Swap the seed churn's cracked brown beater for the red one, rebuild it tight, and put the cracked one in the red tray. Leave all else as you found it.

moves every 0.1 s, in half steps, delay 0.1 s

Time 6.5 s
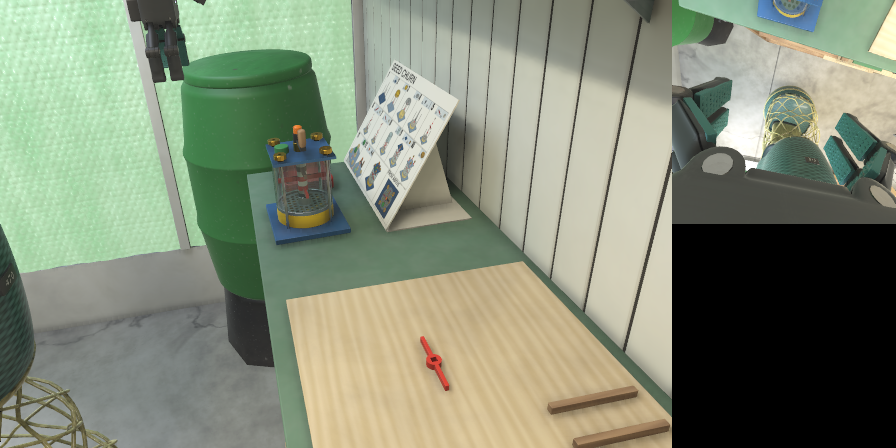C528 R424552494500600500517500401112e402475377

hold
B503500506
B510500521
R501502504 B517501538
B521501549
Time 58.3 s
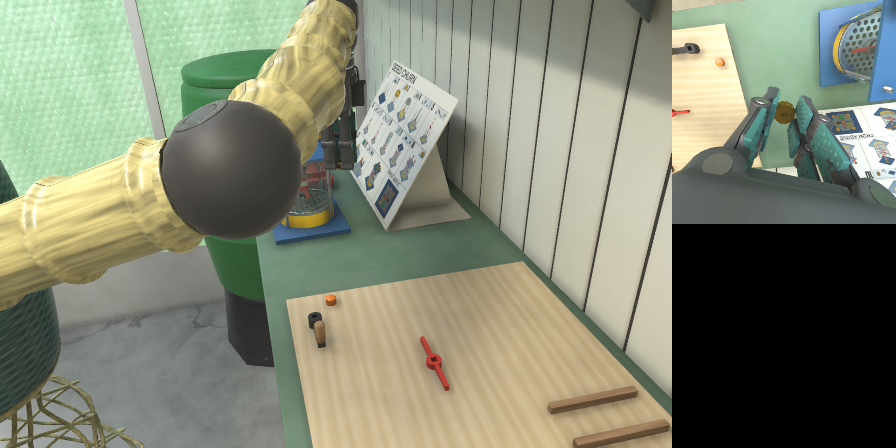C528 R498590469500600501529499596022e476544351

R519568422498590501500e486520427
R519568422498590501500e483518430
R519570422500590500500e481522430
R517570425500588500500e482526434
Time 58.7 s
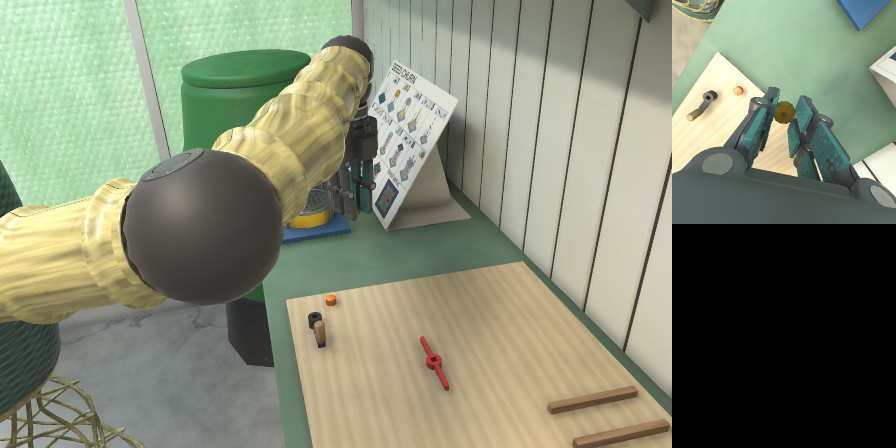C528 R502605452500600500582500557022e473549335

R515574430500588500500e483526442
R513580449498584501500e489524459
R507582470498578501500e497526478
R504566488500560500500e501520491
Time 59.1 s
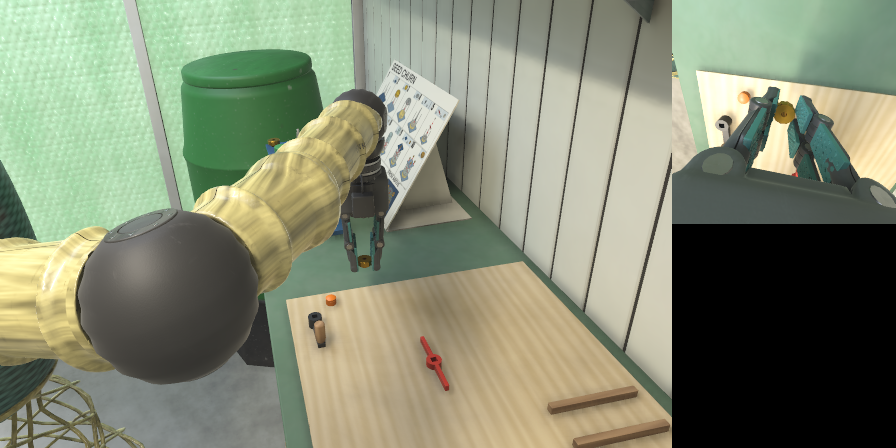C528 R506621437500600500600500495022e470554323

R501548496500542500500e503514497
R497526499500522500500e502508499
R498516501500508500500e502508499
R499508503
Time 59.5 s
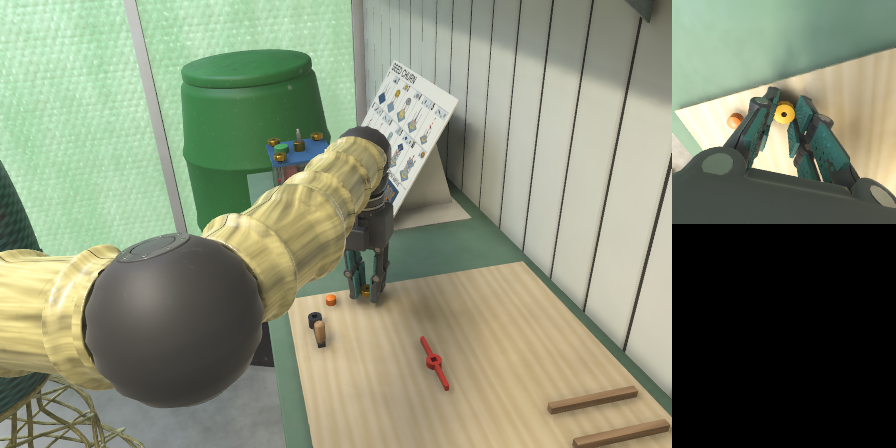C528 R506632435500600500593500462022e470558322

hold
hold
R500500500500500500513
hold
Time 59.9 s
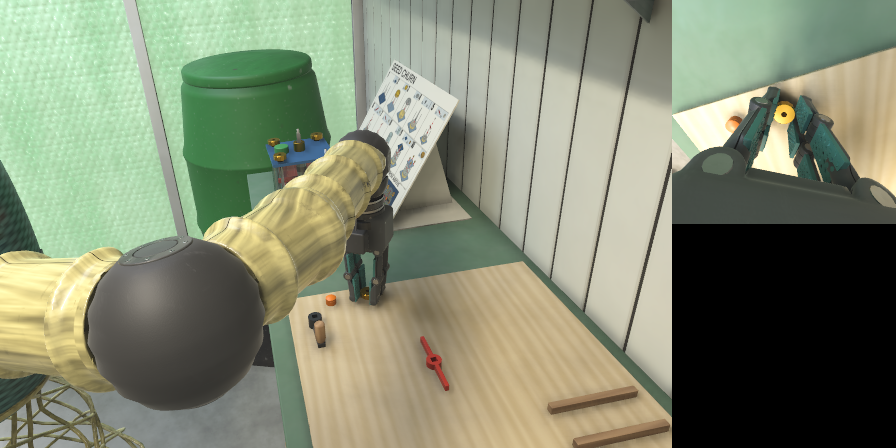C528 R506633436500600500592500462022e470558322

hold
hold
R498496501
R498480501500508500500
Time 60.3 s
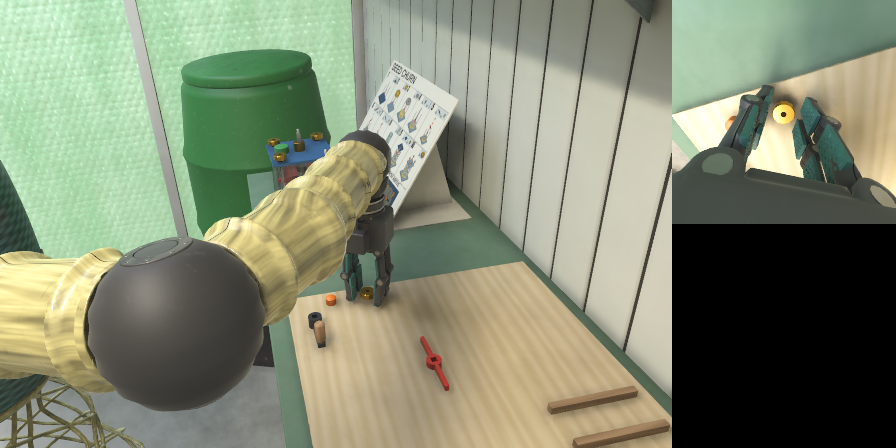C528 R506633435500600500592500462035e470558322

R499460503500520500500
R496430514500534500500e494466508
R492406528500546500500e496454520
R487404551500552500500e502446544
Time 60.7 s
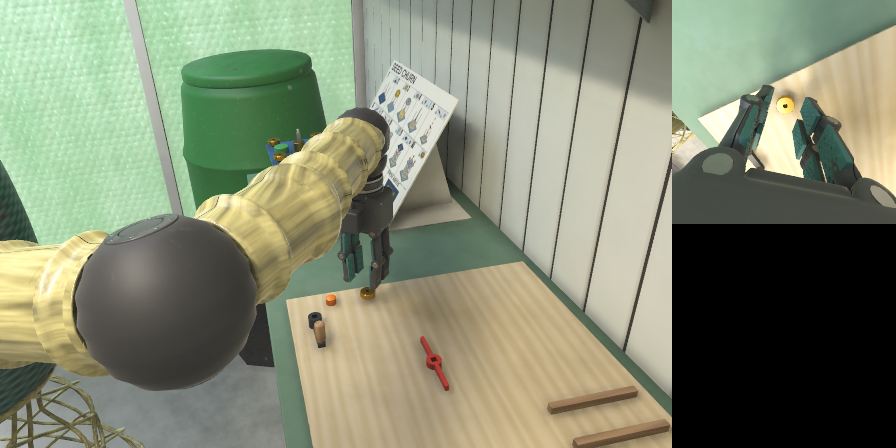C528 R506623437500600500584500445035e469554322

R482412573500554500500e509444565
R480422585498554501500e511446577
R478424587498554501500e505440580
R478424587500554500500e501442580
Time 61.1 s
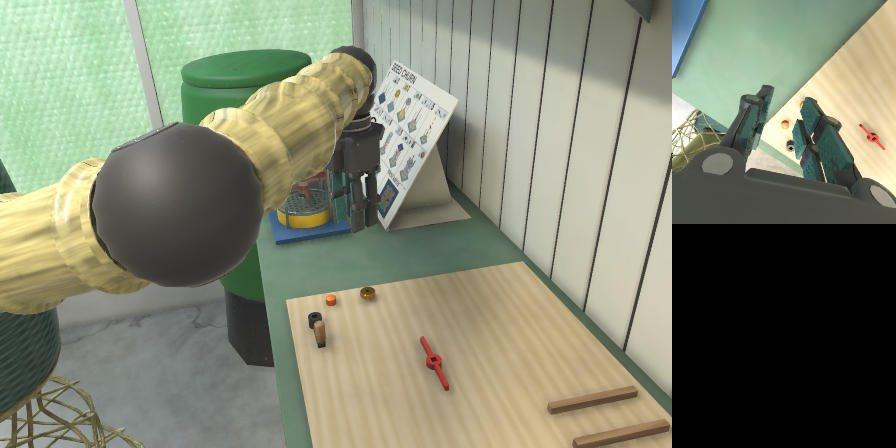C528 R502604453500600500555500417035e471542334

R478422587500554500500e497442581
R479426589500554500500e493444582
R478430592502554499500e490444585
R475440597502554499500e488450590
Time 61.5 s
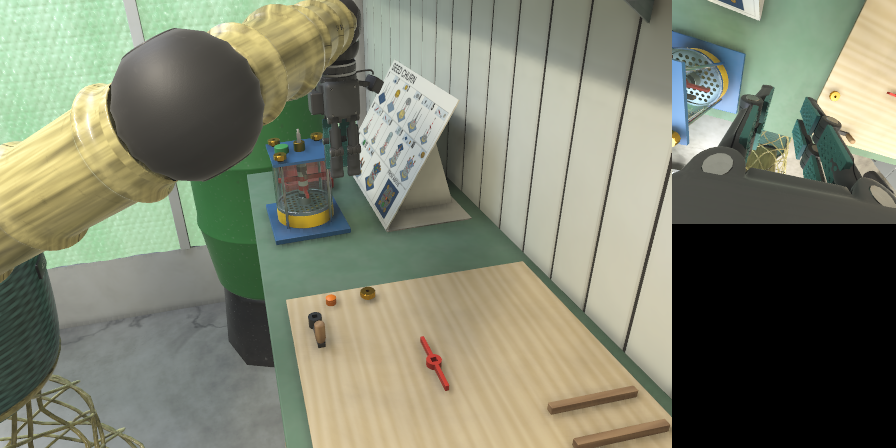C528 R497586474500600499512500401035e470527357

R475454603500556500500e486454599
R473474610500556500500e486464606
R472486613500554500500e485470606
R472496613502554499500e481476607
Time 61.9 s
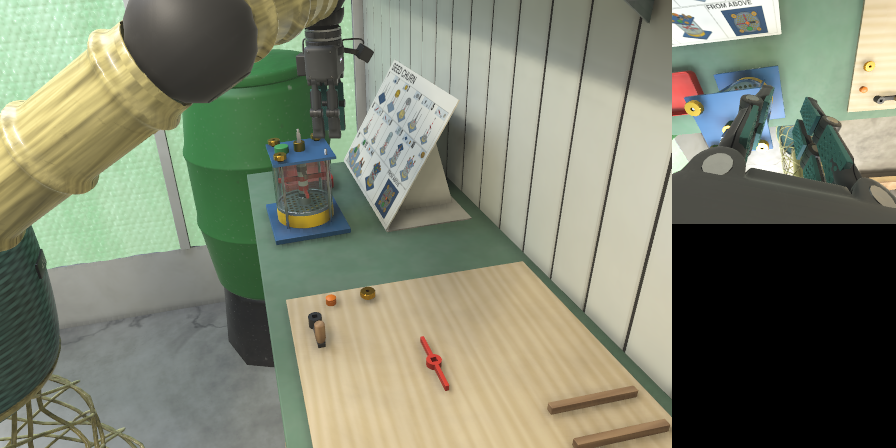C528 R492579497500600499471499404035e467518380

R474500612502554499500e479482608
R473502608502552499500e476486605
R476502601502548499500e475490597
R482512573502538499500e481498571
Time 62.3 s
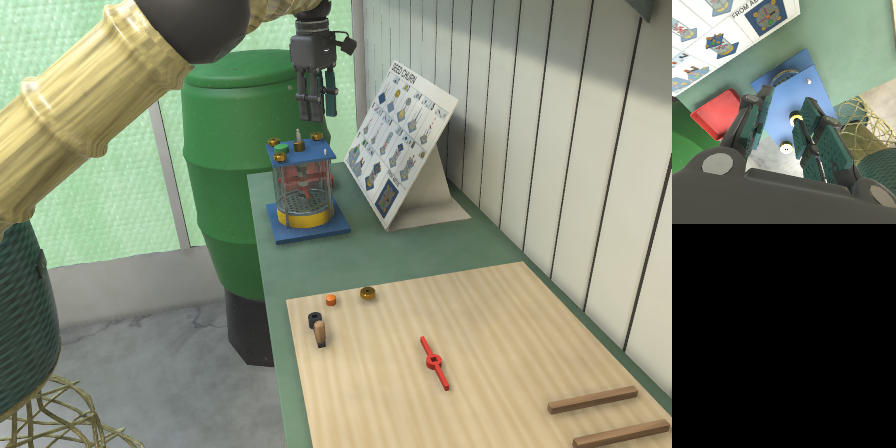C528 R486579520499600499437499422035e462515403

R490524546502528499500e490504546
R496524520502518499500e498506520
R500516506502510499500
R500508500
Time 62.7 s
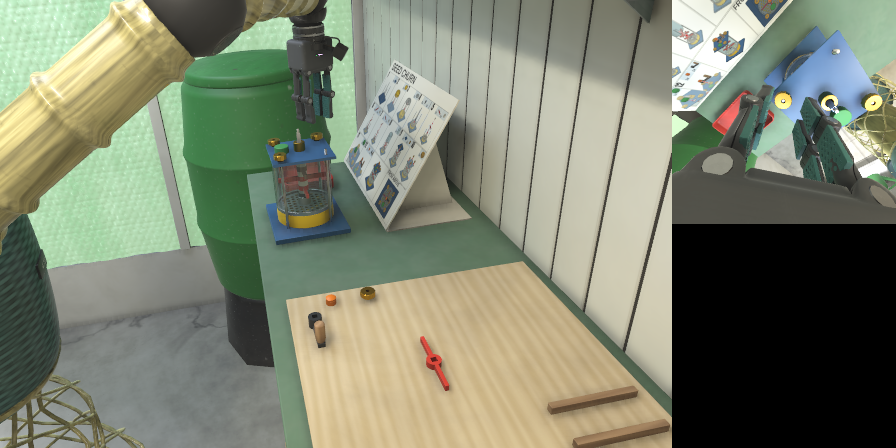C528 R485583527500600500426500433035e461516409

hold
hold
hold
R498504501499514498500
R498510501499532498500
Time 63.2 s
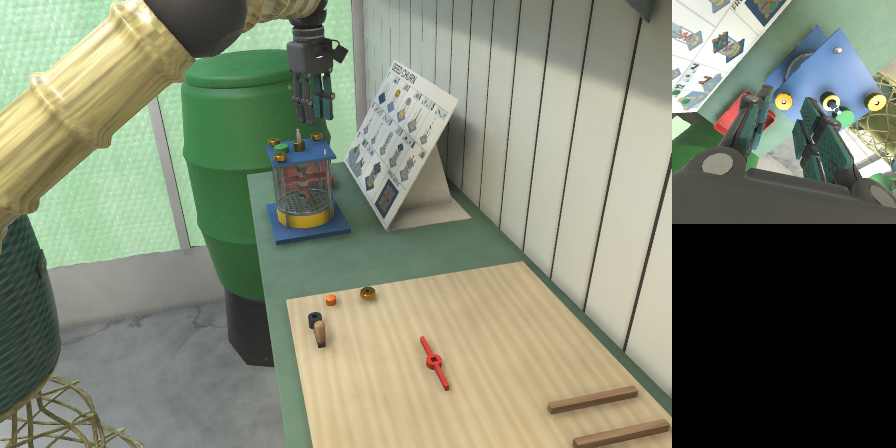C528 R485584527500600500426500433035e461516409

R498516501500552500500e490488508
R500520500500564500500e490488508
R500530500500548500500
R500536500500524500500
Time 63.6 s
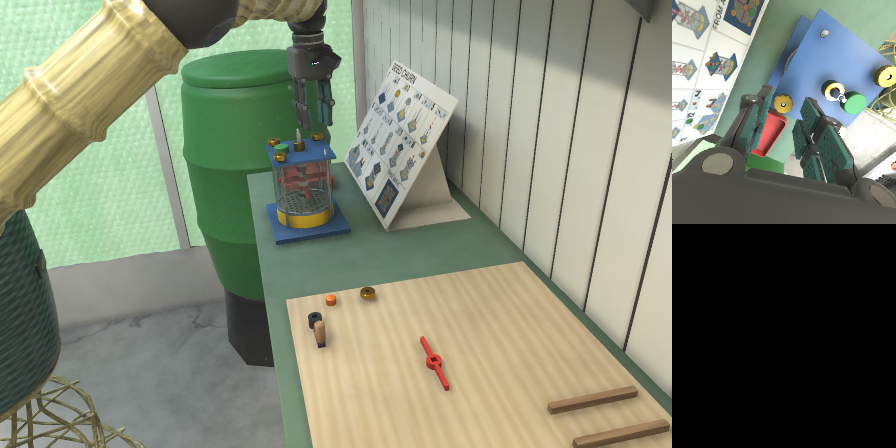C528 R485587527500600500407500463035e458513410

R500530500
R500518500500502500482
hold
R498502501
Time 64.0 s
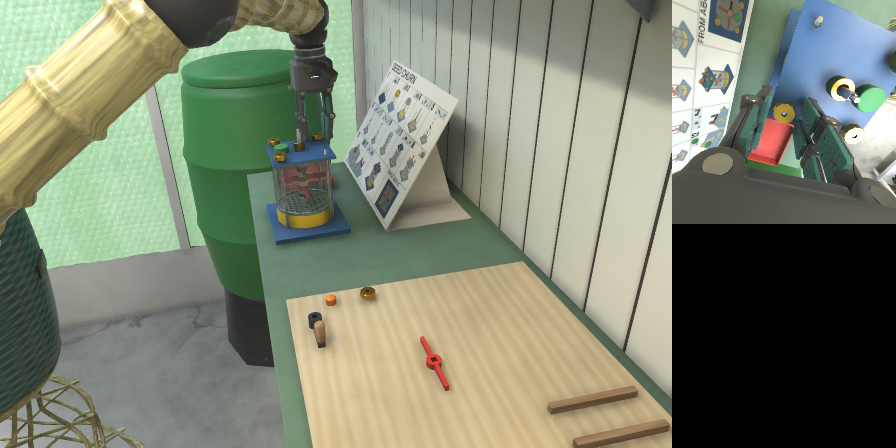C528 R485593527500600500404500473035e458513411

R500500500
hold
hold
R500500500500452500490e518524492
R500500500500406500500
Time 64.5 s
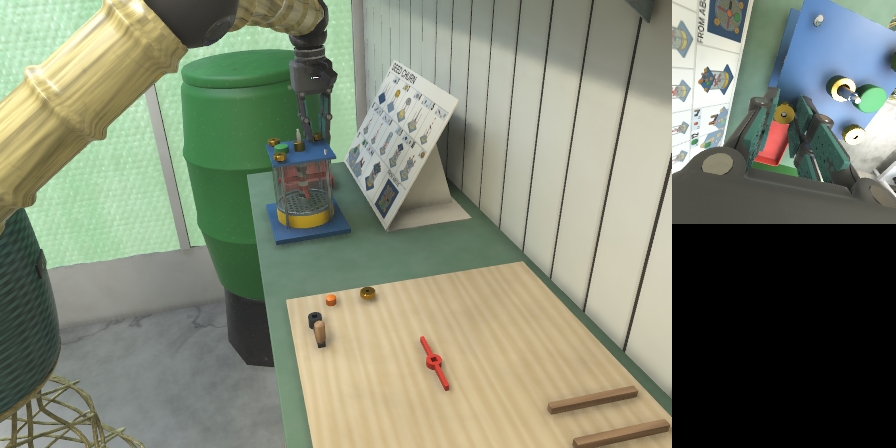C528 R485594527500600500404500473022e458513411

R499500498501388502500e534544487
R499500498500388500500e534546487
R499500498500390500500
R499500498500392500500e527540491
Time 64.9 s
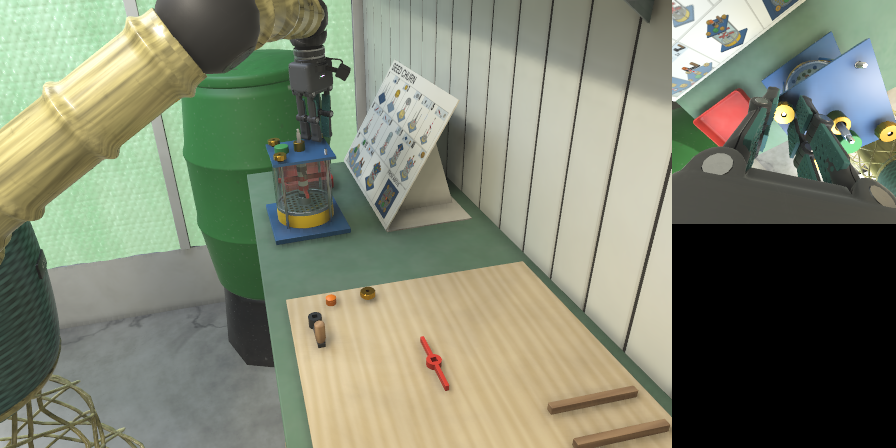C528 R485593527501600500448500415022e465522409

R499500498500392500500
R499500498500392500500e522536495
R499500498500392500500e522540497
R499500498500392500500e520540498
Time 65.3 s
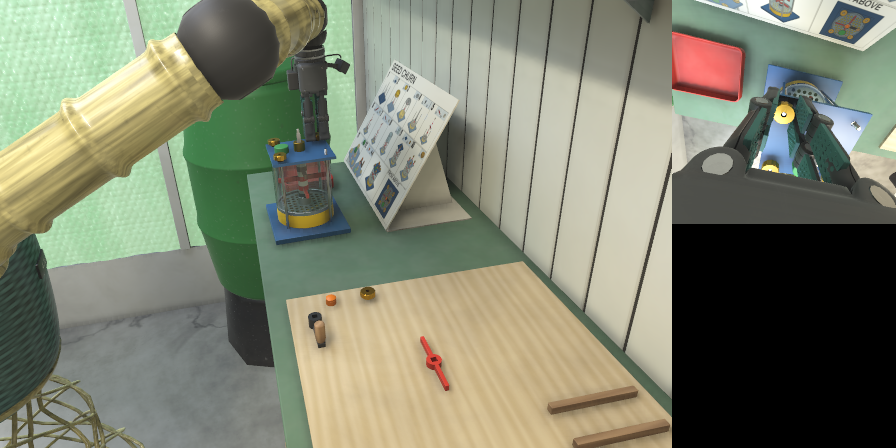C528 R485593527501600500535500406022e470531407

R499500498500392500500
R499500498500392500500e516534499
R499500498500392500500
R499500498500392500500e515532499
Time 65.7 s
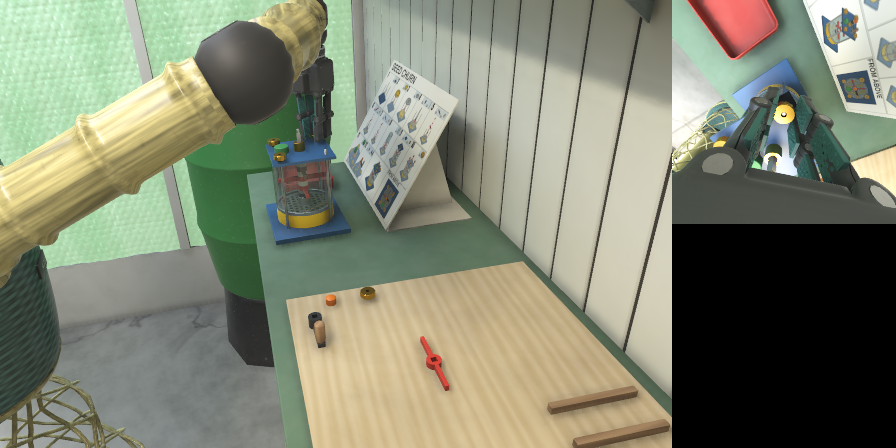C528 R485593527500600501587500451022e473537406

R499500498500394500500e515536499
R499500498500394500500
R499500498499392498500e509526501
R499500498499392498500e511530501
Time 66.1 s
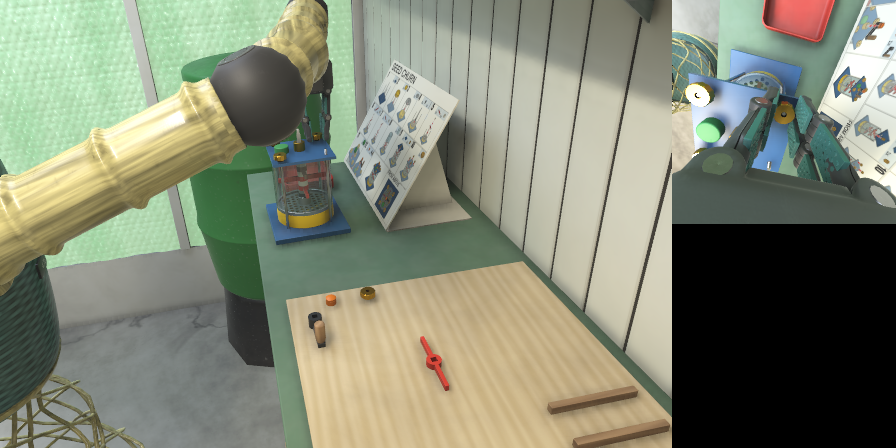C528 R485593527500600501596500527022e475543407

R499500498500392500500
R501500497500392500500e508524504
R501500497500394500500e508528499
R501500497500396500500e507526502
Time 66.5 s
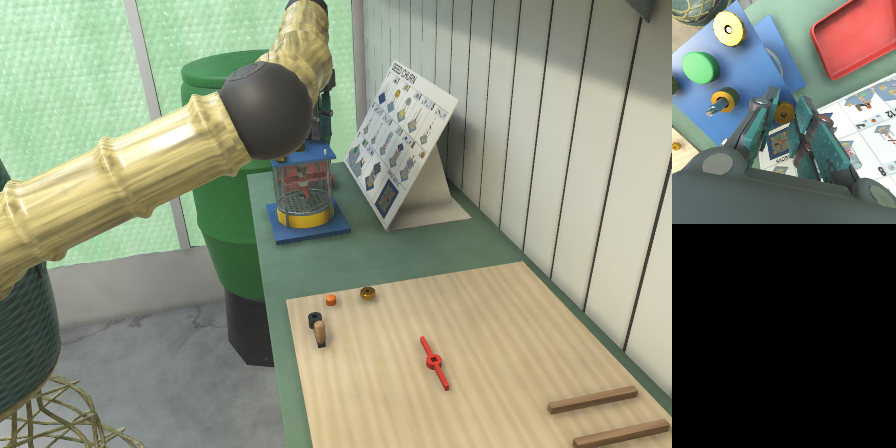C528 R485593527500600500547500588022e477548407

R499500498500396500500
R499500498500396500500e505520503
R499500498500398500500e506524500
R501500497500398500500e506522498
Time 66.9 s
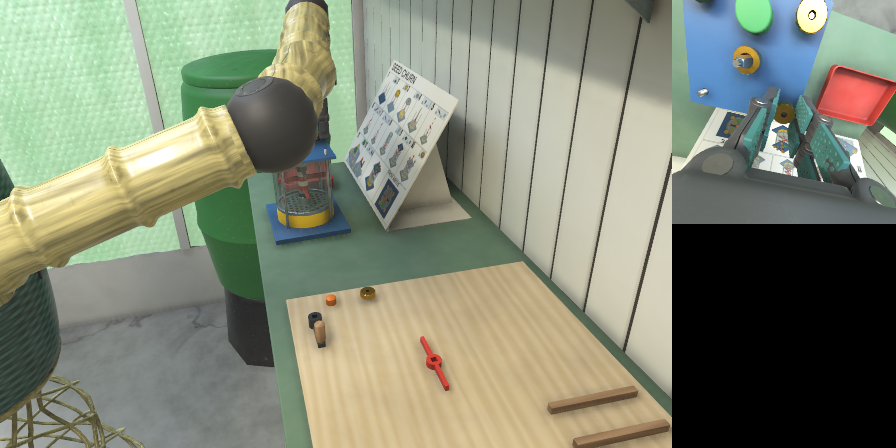C528 R485593527500600500463500593022e479554408

R501500497500398500510e504518501
R501500497500424500500
R499502498500464500500
R498500501
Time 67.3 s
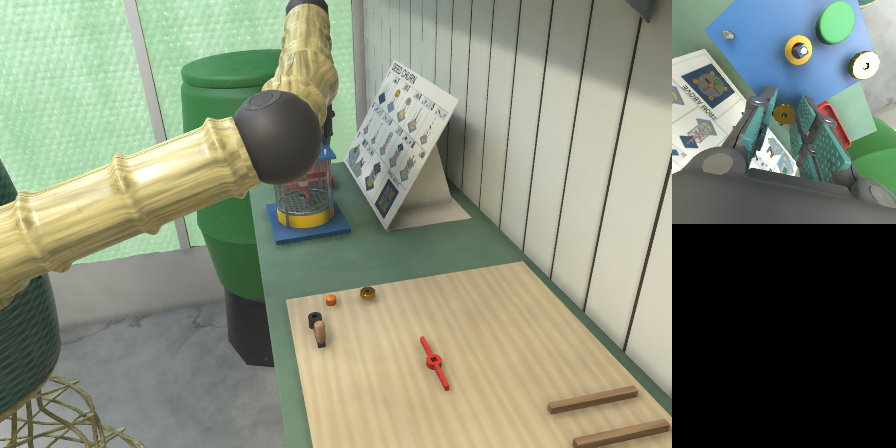C528 R485593527500600500416500555032e479556408

hold
R498500501500528500500e492466494
R500500500500572500500e479422488
R500496500500598500500
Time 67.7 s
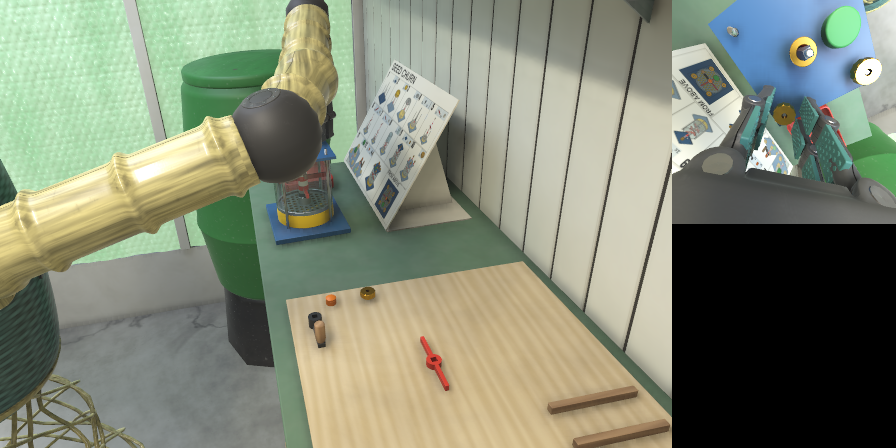C528 R485594527499600499420500560032e479554408

R498496501502606499500
R500500500500608500500e490470495
R502498499500608500500
R500498500500606500500e489474499
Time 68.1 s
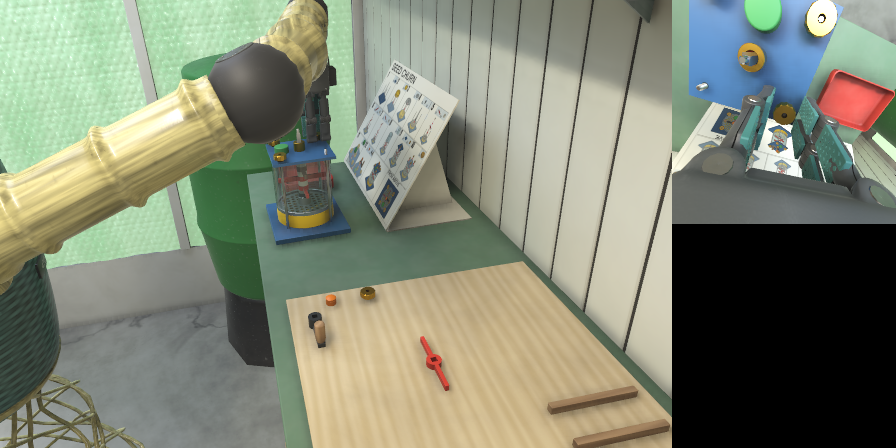C528 R485594527500600500483500599032e475541407

R498498501500606500500
R498500501500606500500e487472500
R500498500500606500500
R498498501500606500500e485470501
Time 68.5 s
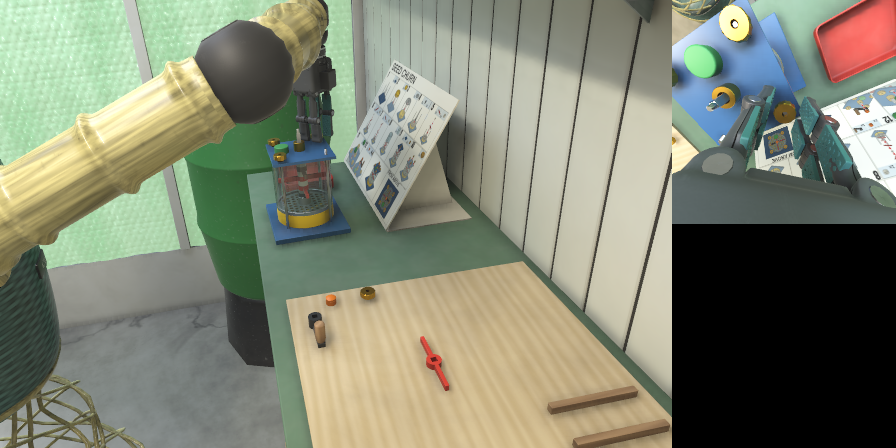C528 R485593527500600500566500575032e471533407

R500498500500608500500
R500500500500608500500e482468502
R500498500500606500500
R500498500500606500500e478464505
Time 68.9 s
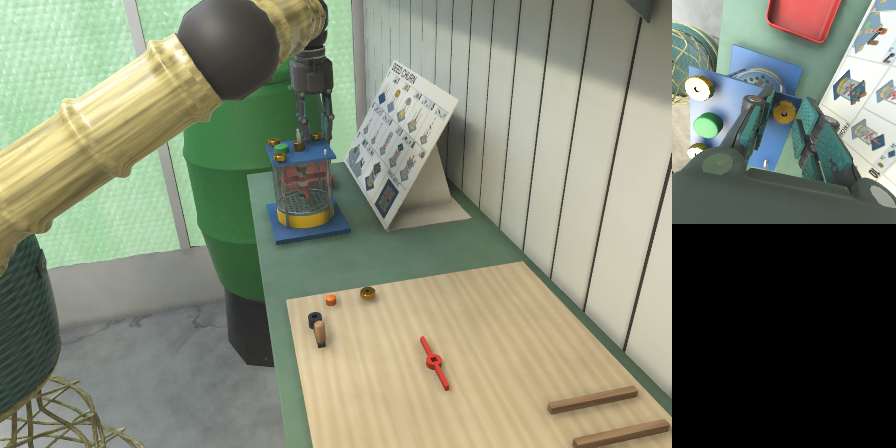C528 R485593527500600500599500514032e468528407

R498498501500608500500
R498500501500610500500e473462509
R500500500500612500500
R500500500500612500500e470462512
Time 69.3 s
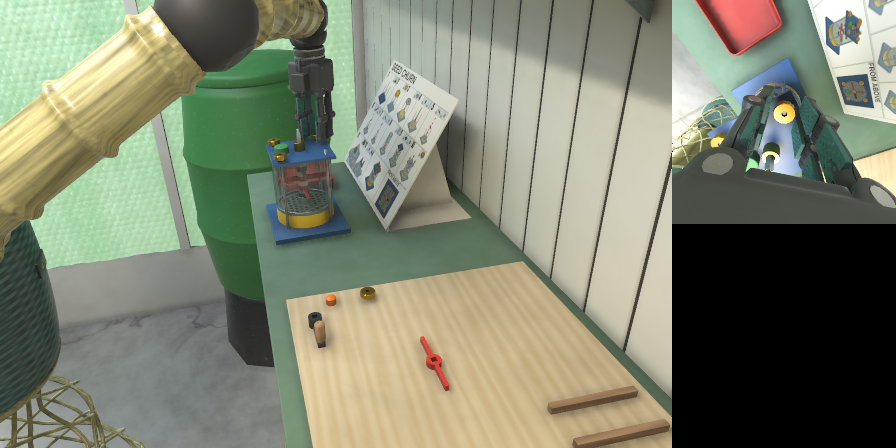C528 R485594527500600500572500430032e461517410

R498496501500612500500
R499498503500612500500e465460516
R500498500500612500500
R500500500500612500500e460462520
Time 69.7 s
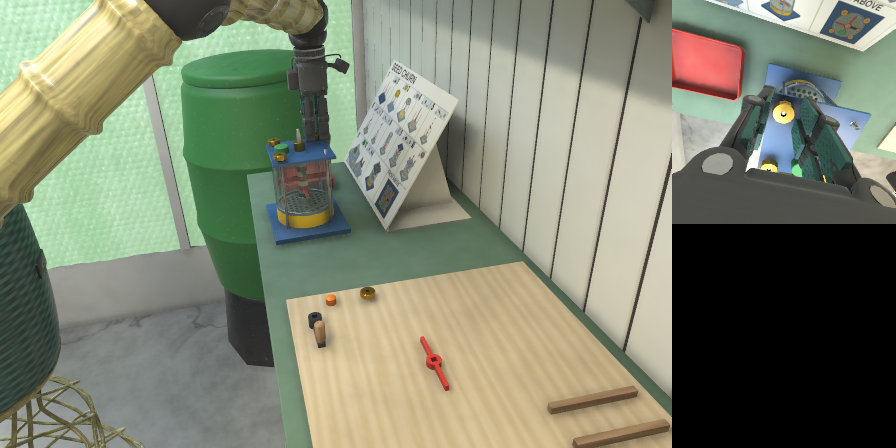C528 R485593527500600499507499400032e456510413

R500498500500612500500
R498500501500612500500e455462523
R498498501500612500500
R498500501500606500500e452466528
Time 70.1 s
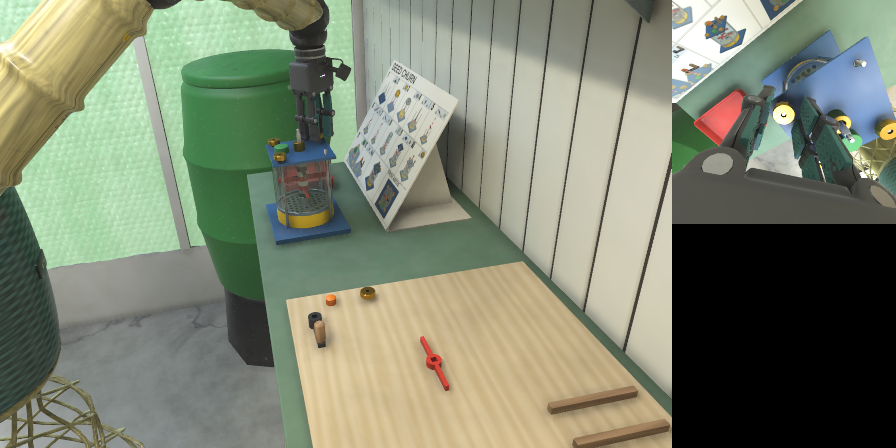C528 R485593527500600499423499436032e444500419

R500498500500570500500
hold
R502500499500504500500
R500500500500500500485
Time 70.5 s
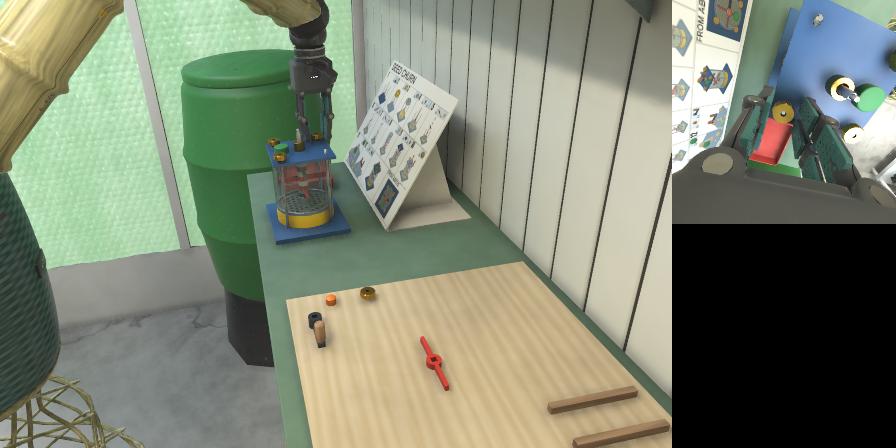C528 R485593527500600499404499473032e440497422

hold
hold
hold
hold
hold
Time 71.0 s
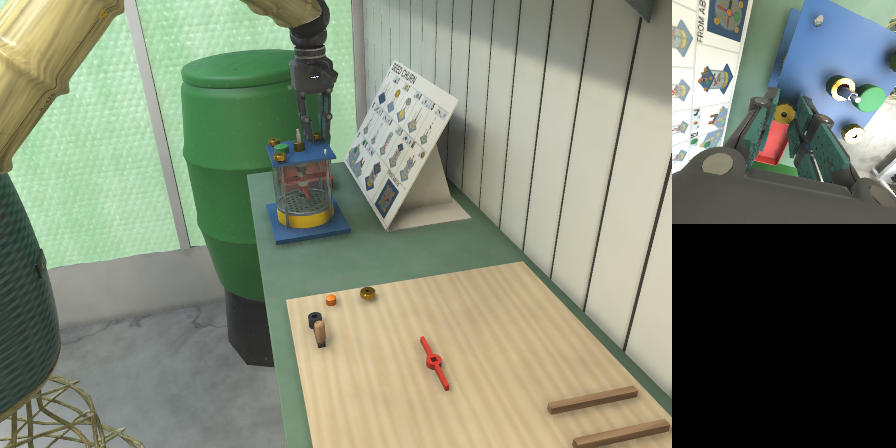C528 R485593527500600499404500473022e440497422

R498500501500454500490e522514484
R498500501500406500500
R499500498502388499500e552538466
R499500498502388499500
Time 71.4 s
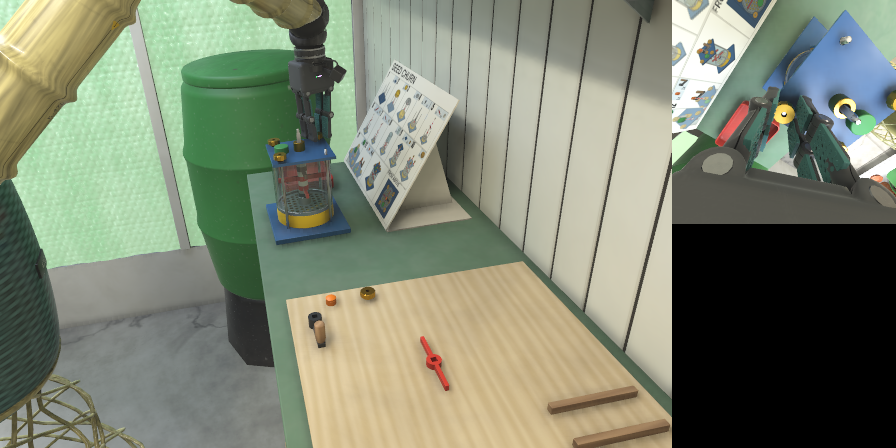C528 R485593527500600499431500427022e446502418

R500500500501388502500e551544470
R498500501500386500500
R500500500500386500500e545546477
R500500500501386502500
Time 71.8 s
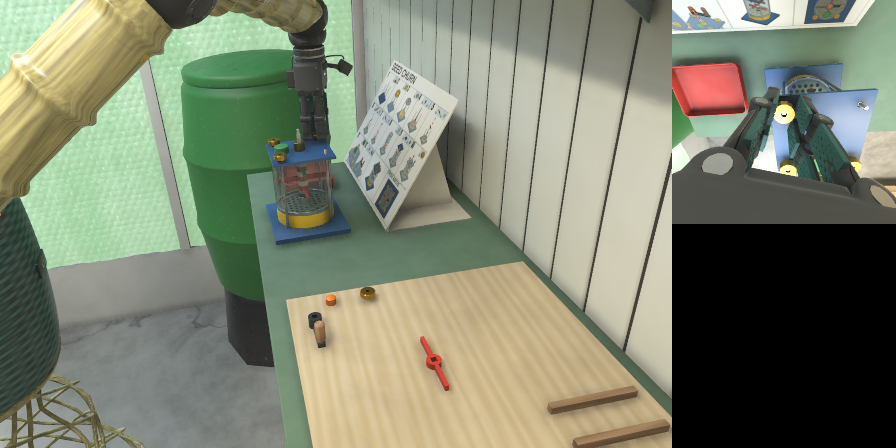C528 R485593527501600499498499400022e453508414

R499500498501386502500e540546480
R499500498500388500500e539546483
R499500498500388500500
R500500500500388500500e530542488
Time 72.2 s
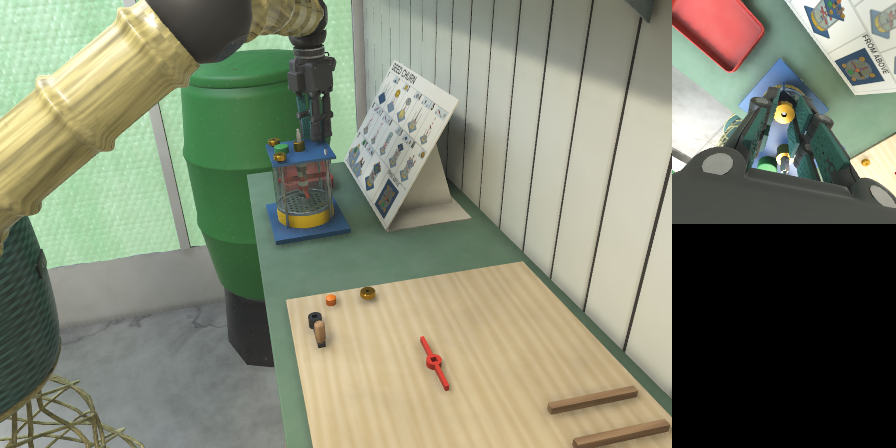C528 R485593527501600500573499431022e462518410

R500500500500390500500
R499500498500392500500e527542491
R499500498500392500500
R499500498500392500500e522538495
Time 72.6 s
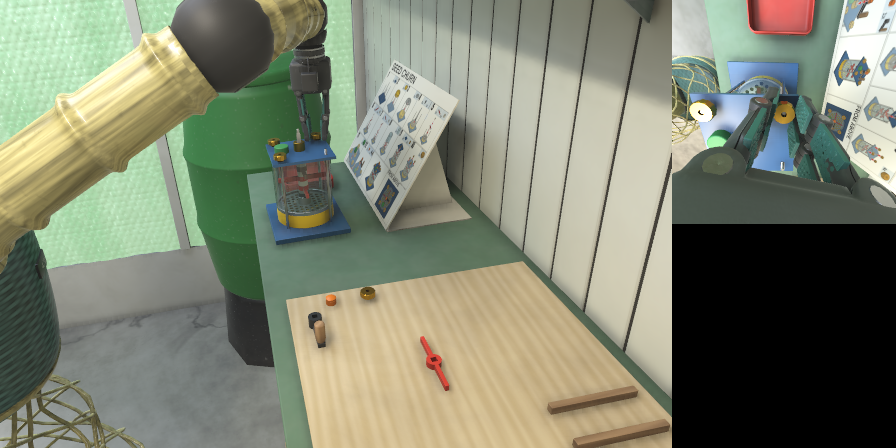C528 R485593527501600500600499506022e467526408

R499500498500392500500
R499500498500394500500e520538496
R499500498500394500500
R499500498500394500500e516534499
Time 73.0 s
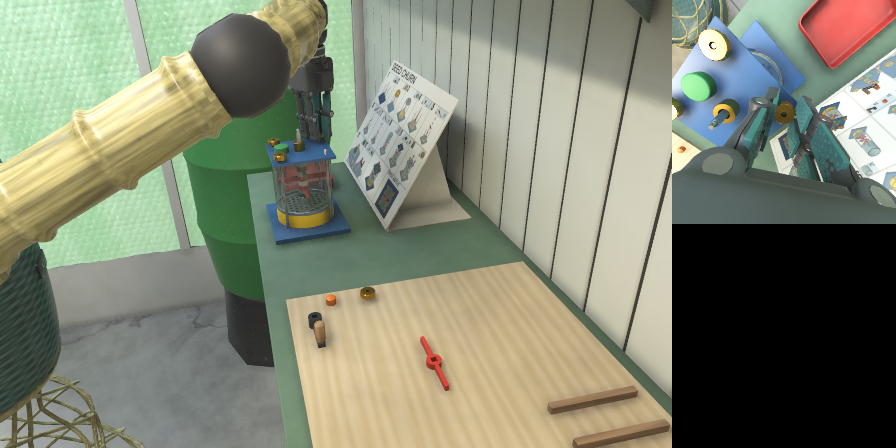C528 R485593527500600500557500582022e472535407

R499500498500394500500
R499500498500392500500e513532500
R499500498500392500500
R499500498500394500500e511530501
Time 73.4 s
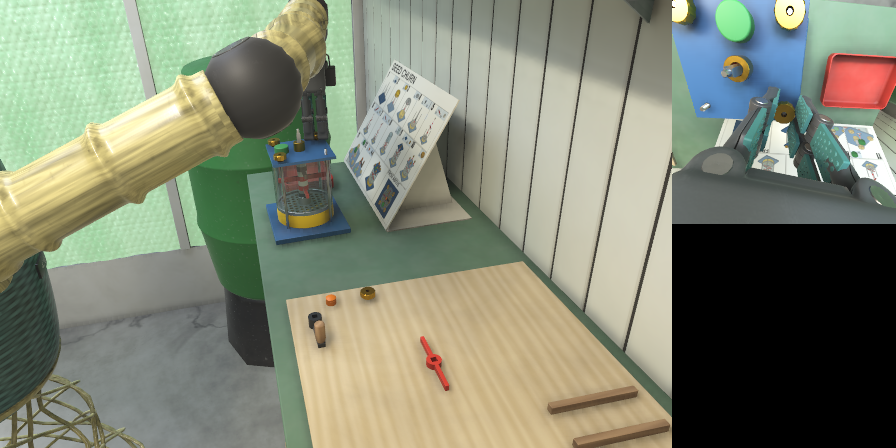C528 R485593527500600500491500600022e474540407

R499500498500394500500e513534500
R499500498500394500500
R499500498500410500510e507522502
R499502498500450500500
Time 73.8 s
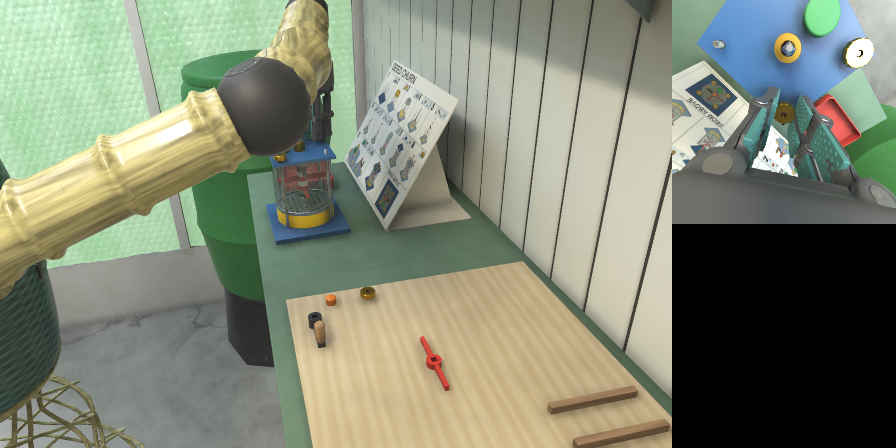C528 R485593527500600500424500565023e476546407

R499502498500484500500
hold
R498498501500518500500
R501500502500558500500e496486499
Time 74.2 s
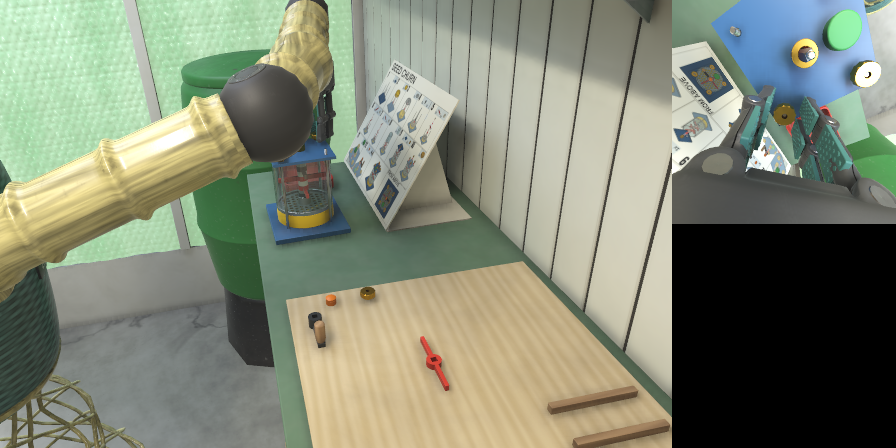C528 R485593527500600500416500555032e477548407

R501500502500592500500e494480500
R498500501500604500500
R498498501500606500500e491474497
R500498500500608500500
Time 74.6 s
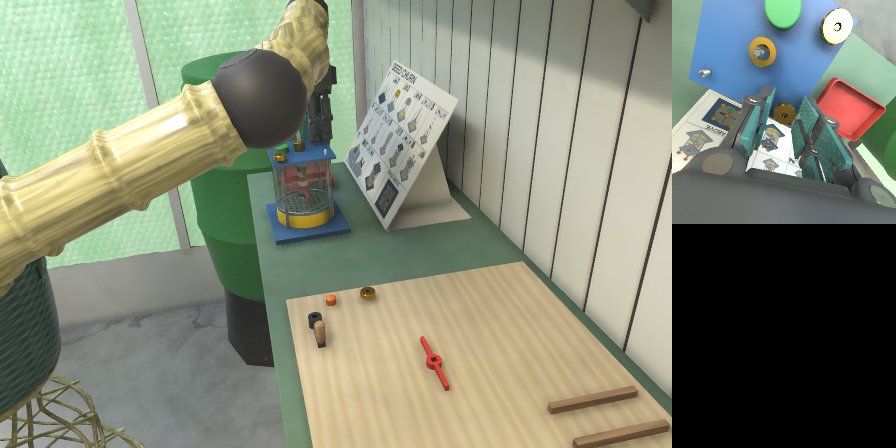C528 R485593527500600500467500595032e476543407

R500500500500608500500e490474501
R500498500500606500500
R498498501500606500500e489474497
R500496500500606500500
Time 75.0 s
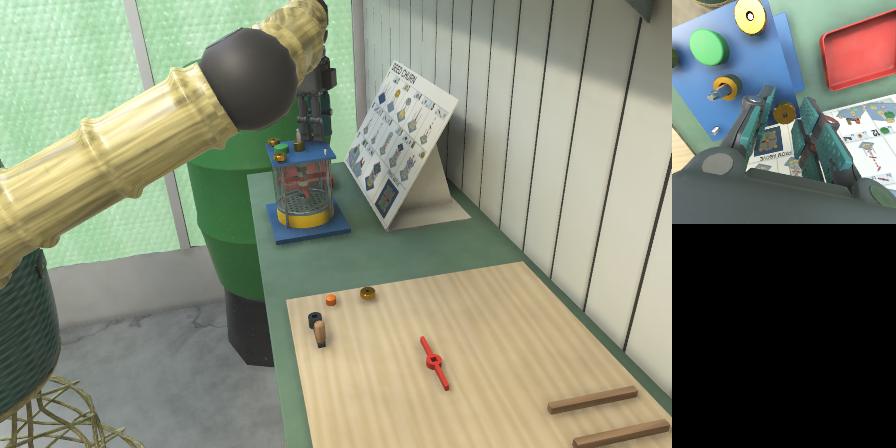C528 R485593527500600500554500584032e473536407

R500500500500606500500e485470501
R500498500500608500500
R498500501501608502500e484468501
R500498500500606500500
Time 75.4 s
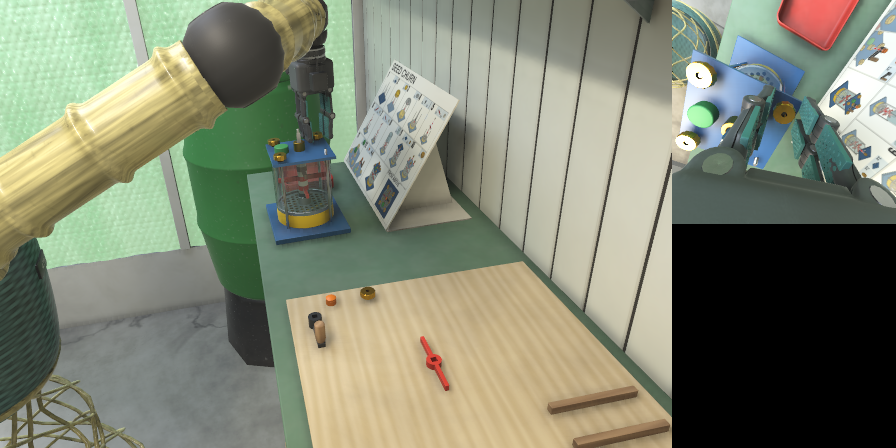C528 R485593527500600500595500530032e470530407

R500500500500606500500e480466504
R498498501500608500500
R498500501500610500500e477466508
R500498500500612500500
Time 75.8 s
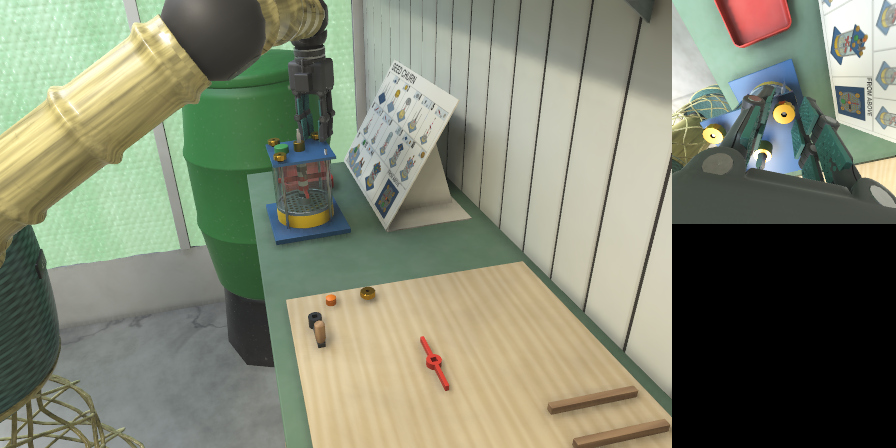C528 R485593527500600500588500452032e465523408

R500498500500612500500e472462509
R500498500500612500500
R498500501500612500500e465460516
R498498501500612500500
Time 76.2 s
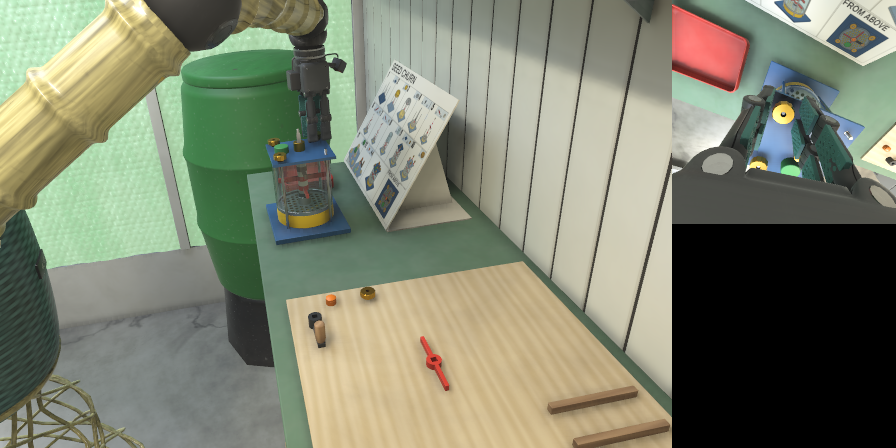C528 R485593527500600500513500401032e457512412

R500498500500612500500e461460517
R500498500500612500500
R500500500500612500500e457462523
R498498501500610500500
